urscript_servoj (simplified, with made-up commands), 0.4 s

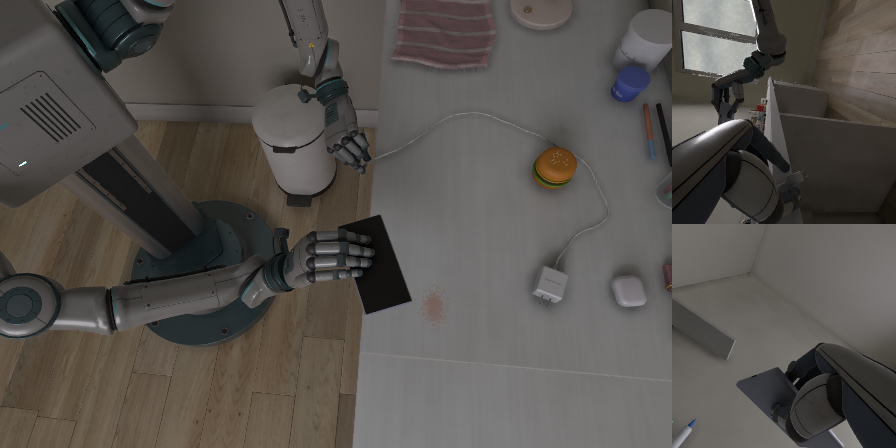R joints 63 -4 79 59 -112 70 -38, 569 283 125, 62 78 -1, 1 0 100, 3, tips 15 40 121, 24 57 120, 3 59 125, -13 60 120, -27 59 108. L joints 148 41 -50 125 -103 78 -62, 382 434 -12, 64 25 -72, -57 79 -23, 6, tips 15 -30 122, 15 -65 123, 7 -36 86, -8 -31 78, -18 -32 70. Torso joints 679. Camera 768 135 766, -37 20 -91, 63 78 -8
right: servoj([1.0998, -0.0748, 1.3819, 1.0225, -1.9606, 1.2233, -0.6661])
right: rq_move(246)
right: set_thumb([0.015, 0.040, 0.121])
right: set_index([0.024, 0.057, 0.120])
right: set_middle([0.003, 0.059, 0.125])
right: set_ring([-0.013, 0.060, 0.120])
right: set_little([-0.027, 0.059, 0.108])
left: servoj([2.5843, 0.7151, -0.8808, 2.1756, -1.8060, 1.3613, -1.0828])
left: rq_move(240)
left: set_thumb([0.015, -0.030, 0.122])
left: set_index([0.015, -0.065, 0.123])
left: set_middle([0.007, -0.036, 0.086])
left: set_ring([-0.008, -0.031, 0.078])
left: set_little([-0.018, -0.032, 0.070])
set_torso([0.679])

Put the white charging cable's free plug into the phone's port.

right: servoj([1.1003, -0.0742, 1.3820, 1.0235, -1.9615, 1.2236, -0.6670])
right: rq_move(255)
right: set_thumb([0.018, 0.069, 0.105])
right: set_index([0.021, 0.044, 0.114])
right: set_middle([0.003, 0.055, 0.123])
right: set_ring([-0.012, 0.059, 0.120])
left: servoj([2.5870, 0.7374, -0.8762, 2.1884, -1.7605, 1.3557, -1.1466])
left: set_index([0.015, -0.065, 0.122])
left: set_ring([-0.008, -0.031, 0.077])
left: set_little([-0.018, -0.033, 0.071])
